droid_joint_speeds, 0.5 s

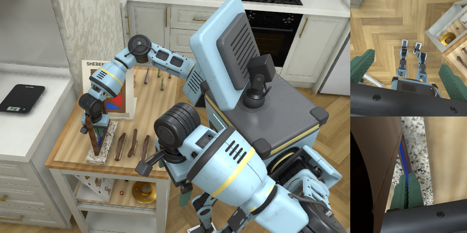R joints -51 129 40 88 105 -66 -32, 489 -424 957, -5 -9 -99, 86 -52 0, 3. L joints 146 30 -94 91 -53 105 -115, 402 141 1323, 1 -1 -100, 0 -100 1, 110. Torso joints 489. Base. Camera 578 457 1919, -34 -62 -71, -90 44 4

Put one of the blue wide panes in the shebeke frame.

[-0.01, -0.03, 0.01, 0.01, 0.00, 0.04, -0.02, 1.00, 0.00, 0.00, 0.00, 0.00, 0.00, 0.00, 0.00, 0.00, 0.000, 0.000, 0.000, 0.000]
